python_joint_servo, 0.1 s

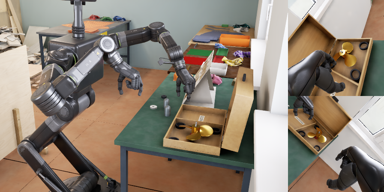R joints 72 63 -38 131 76 -96 45, 392 -238 1081, 0 0 -100, 97 23 0, 41, tips 15 8 124, 15 85 126, 6 43 74, -10 40 66, -21 39 60. L joints 108 34 -110 95 85 -45 28, 549 76 974, 0 1 -100, -79 61 1, 39, tips 15 -10 125, 15 -83 126, 6 -43 74, -10 -40 66, -21 -39 59. Torso joints 281. Base. Camera 875 -1418 1556, -32 88 -36, 94 34 2
right.servo_j([1.251, 1.095, -0.663, 2.294, 1.322, -1.681, 0.787])
right.gripper.move(0.041)
right.move_thumb(0.015, 0.008, 0.124)
right.move_index(0.015, 0.085, 0.126)
right.move_middle(0.006, 0.043, 0.074)
right.move_ring(-0.010, 0.040, 0.066)
right.move_little(-0.021, 0.039, 0.060)
left.servo_j([1.890, 0.592, -1.918, 1.656, 1.478, -0.777, 0.495])
left.gripper.move(0.039)
left.move_thumb(0.015, -0.010, 0.125)
left.move_index(0.015, -0.083, 0.126)
left.move_middle(0.006, -0.043, 0.074)
left.move_ring(-0.010, -0.040, 0.066)
left.move_little(-0.021, -0.039, 0.059)
torso.move(0.281)
base.move(0.000, 0.000, 0.000)

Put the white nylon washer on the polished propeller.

right.servo_j([1.256, 1.093, -0.662, 2.293, 1.325, -1.686, 0.787])
right.move_thumb(0.014, 0.008, 0.124)
left.servo_j([1.921, 0.737, -1.925, 1.816, 1.464, -0.782, 0.481])
left.move_middle(0.006, -0.044, 0.073)
